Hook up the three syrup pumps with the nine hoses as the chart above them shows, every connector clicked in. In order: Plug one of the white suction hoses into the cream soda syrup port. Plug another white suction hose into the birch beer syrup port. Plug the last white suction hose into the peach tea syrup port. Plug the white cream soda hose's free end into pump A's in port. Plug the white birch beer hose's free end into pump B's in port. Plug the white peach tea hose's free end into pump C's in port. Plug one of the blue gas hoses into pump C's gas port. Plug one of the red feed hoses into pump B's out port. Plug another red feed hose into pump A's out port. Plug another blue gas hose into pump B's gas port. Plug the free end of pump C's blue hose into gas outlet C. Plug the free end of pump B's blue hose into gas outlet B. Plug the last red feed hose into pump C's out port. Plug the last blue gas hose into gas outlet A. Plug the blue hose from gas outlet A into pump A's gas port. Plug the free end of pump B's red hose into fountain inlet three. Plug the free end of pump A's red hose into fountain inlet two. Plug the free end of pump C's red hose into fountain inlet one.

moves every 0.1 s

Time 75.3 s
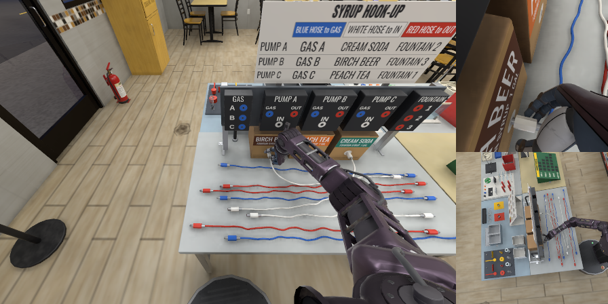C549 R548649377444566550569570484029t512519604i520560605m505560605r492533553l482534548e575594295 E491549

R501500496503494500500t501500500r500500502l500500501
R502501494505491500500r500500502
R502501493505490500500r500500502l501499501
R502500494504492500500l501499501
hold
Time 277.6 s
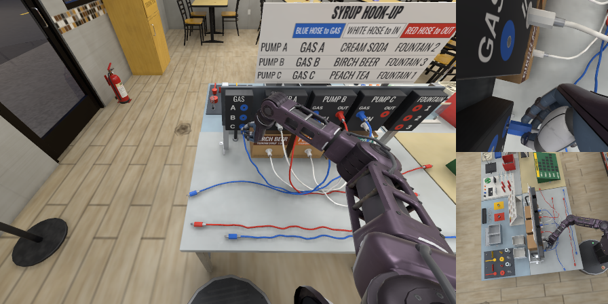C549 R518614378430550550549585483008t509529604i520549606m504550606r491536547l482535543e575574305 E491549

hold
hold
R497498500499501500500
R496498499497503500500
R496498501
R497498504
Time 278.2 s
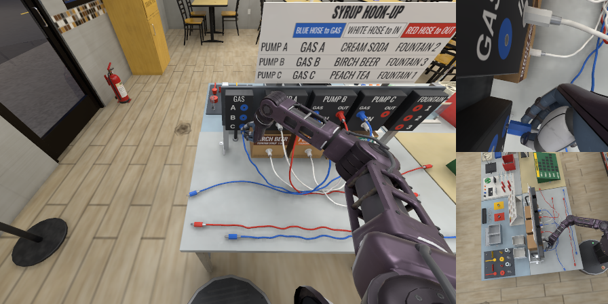C549 R518613377431552551549585480008t509529604i520549606m505550606r491536547l482535543e575574306 E491549

R498498506500500501500
R498497508
R498497510500501500500
R498497512500501500500
R497498513
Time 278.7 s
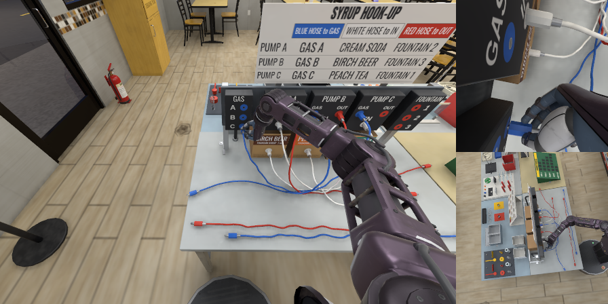C548 R518613379431553550548585477008t509529604i520549606m504551606r491536547l482535543e573574308 E491549

R497499512500500500500e494493505
R498498512500501500500e496491504
Re496491505
R497498513
R497499512501501501500
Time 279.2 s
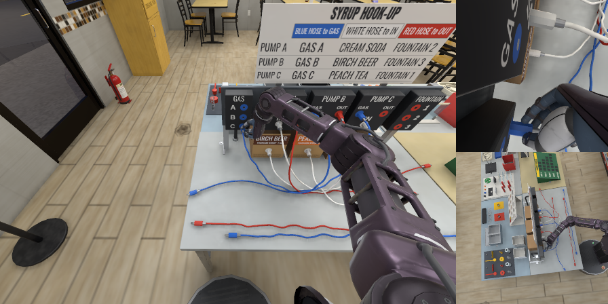C548 R518613381432554549549584475008t507530603i520549606m503551606r491536547l482535543e572571310 E491549

R497499508502501501500
R497500503504500501500
R497500501
R496500500503499500500
R496500500
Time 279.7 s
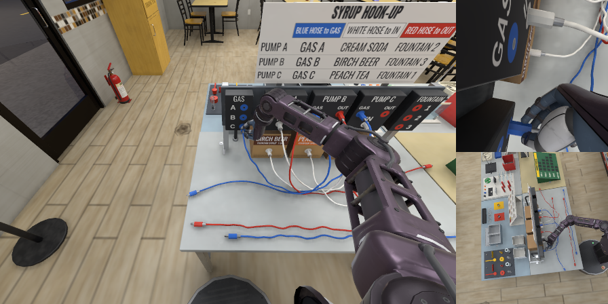C549 R518613379431553550548585477008t509529604i520549606m504551606r491536547l482535543e574571307 E491549

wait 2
Rt505523490i497486495m500487494
Rt501508497i499495498m500495498
Rt500499500i500501500m500501500
Rt500497500i500503500m500503500
Rt500496500i500505500m500505500
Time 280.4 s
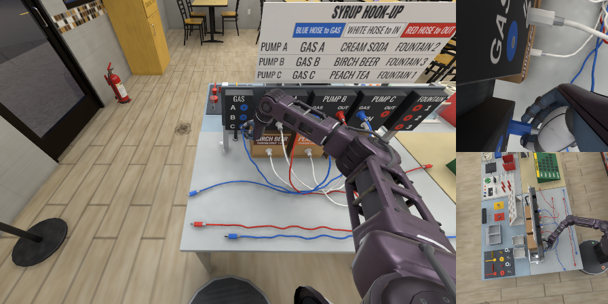C549 R518613378431552550548585478012t509527604i521551606m504553606r491536547l482535543e574571307 E491549

Rt502484500i501517499m500516499r500500503l500500502
Rt503484500i500519498m501519498r500499503l500499503
Rt503489501i499512499m501512499r500498506l500498505
Ri499502500m501502500r500500503l500499503
Rt501500500r500500503l500500503
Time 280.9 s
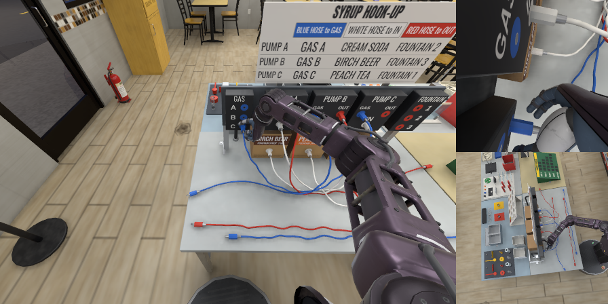C549 R517613379431552550548585478046t512511605i520569605m505570605r491534552l481533547e574571307 E491549

Rm500497500l501500501
Rr500500502l501500501
R501498498m500499500l501500501
R510491493501498500500
R519483488502495500500r500499501l500500501
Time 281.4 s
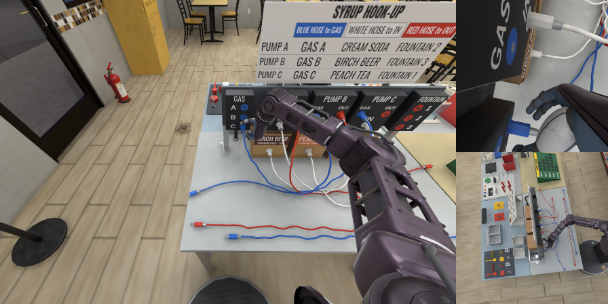C549 R520611377430552550549585480043t513512604i520567605m505567605r492535554l482533549e576571306 E491549

R520479485506487499500
R512478484511479498500
R503480484514474498500
R496482484515472498500
R491486485516473499500
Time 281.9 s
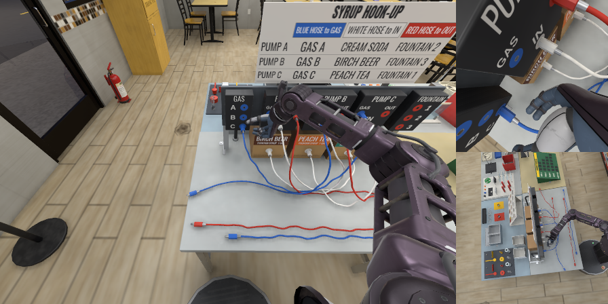C549 R523601369416546529552584518043t513512604i520567605m505567605r492534555l482533550e588568299 E491549

R487489486516474499500
R484492486517474499500e508500493
R481493487518475499500e506499495
R479495487519475499500
R477497486519476498500
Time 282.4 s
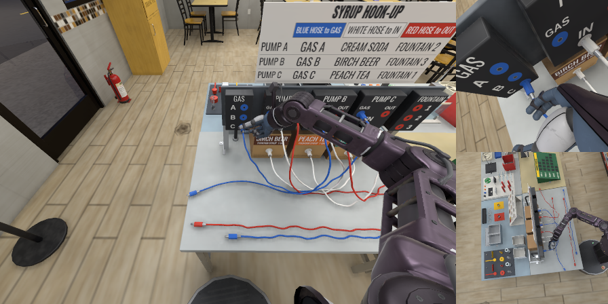C549 R514597362410543504536570562043t513512604i520567605m505567605r492534555l482533550e591568296 E491549

R475501486520476498500
R473504487520477499500
R472508487521477498500
R472512486522478498500
R473518485522479497500
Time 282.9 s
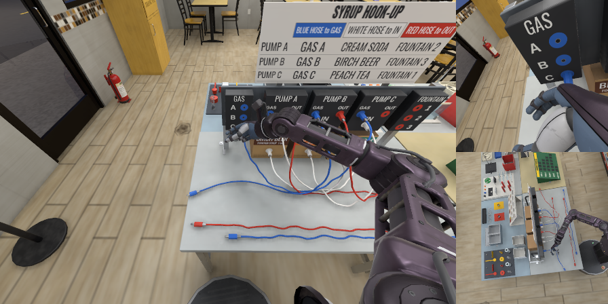C549 R502601356413548486509543590043t513512604i520567605m505567605r492534555l482533550e589574296 E491549

R473523484522480496500
R473528483523480495500
R472531482524481494500
R471537481524482492500
R468541479524484490500
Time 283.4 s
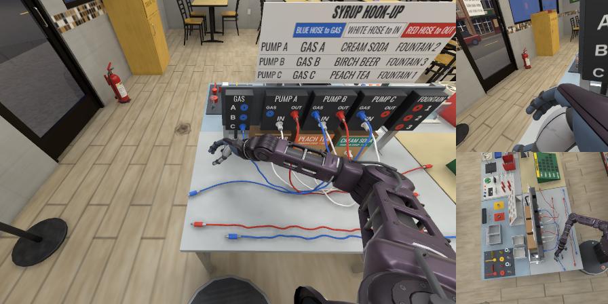C549 R489616347425563480478505598043t513512604i520567605m505567605r492534555l482533550e583583296 E491549

R467545478522487487500
R467549477521490485500
R472552481517495483500
R480551487512500483500e470533489
R488544493507503487500e476525490
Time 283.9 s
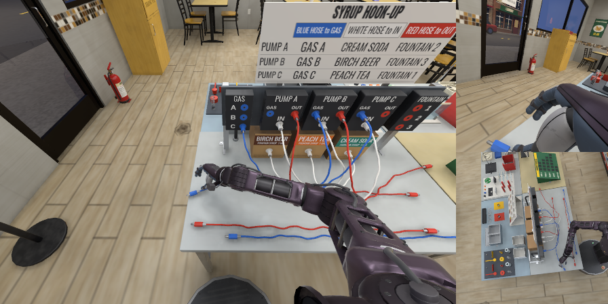C549 R475644338449586495462483591043t513512604i520567605m505567605r492534555l482533550e569600293 E491549

R493535497504503492500e482518491
R497520499
hold
hold
hold
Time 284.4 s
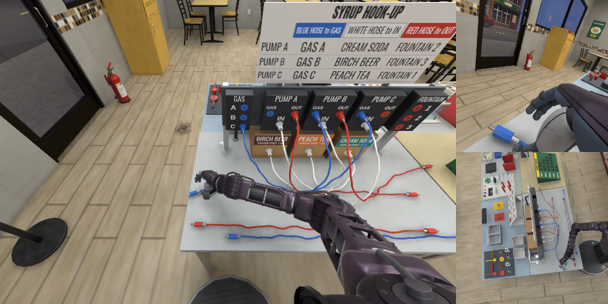C549 R474651338453588498463483591043t513512604i520567605m505567605r492534555l482533550e564605290 E491549

R494508499t500505500i500495500m500495500
R490515498500500499500
R488519498i500495500m500495500
R490517499t500503500i500495500m500495500
R492515499501500500500t500503500i500495500m500495500
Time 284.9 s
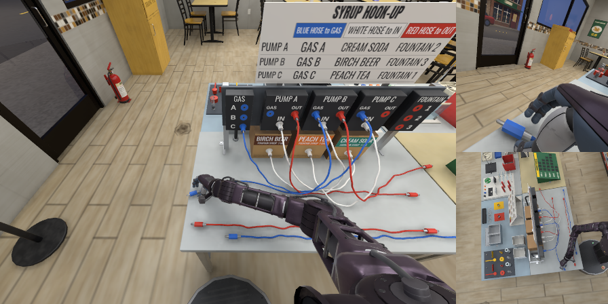C549 R470659338454589498463483591030t513517604i520560605m505560605r492534555l482533550e559609289 E491549

R494511499t500503500i500495500m500495500
R496506499t500503500i500495500m500495500
Rt500503500i500495500m500495500
Rt500503500i500494500m500495500
Rt499504500i500494500m500495500
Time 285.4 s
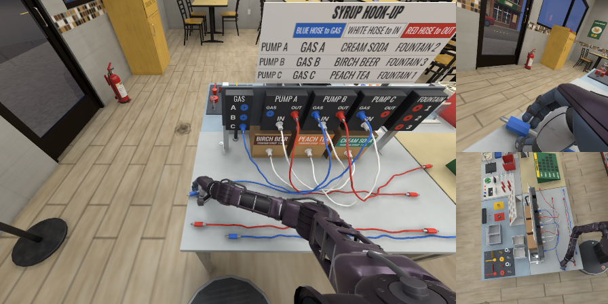C549 R469661337454589498463482591018t513521604i520552606m505552605r492534555l482533550e557610288 E491549

Ri500494500m500495500
Rt499504500i499494500m500495500
Rt500499500i499499499m500495500
Ri499500499m500495500
Rt500507498i499494498m500498498
